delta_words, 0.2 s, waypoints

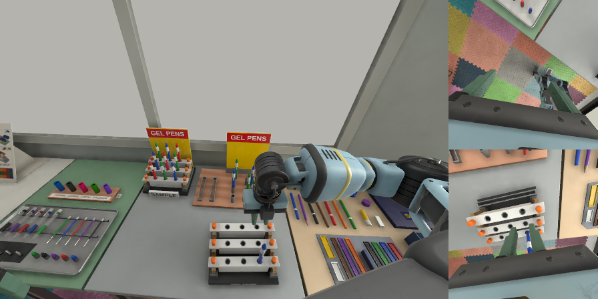R 109 481 295, 1 100 3, 100 -1 2, 25. L -447 411 88, -1 100 0, 96 1 27, 110. Base. Head -16 36. Camera 648, 0 59 81, 100 0 0

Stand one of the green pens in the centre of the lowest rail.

R left 1 up 1 away 52 tipaway 2 ccw 1 L right 0 B500500500 E500500
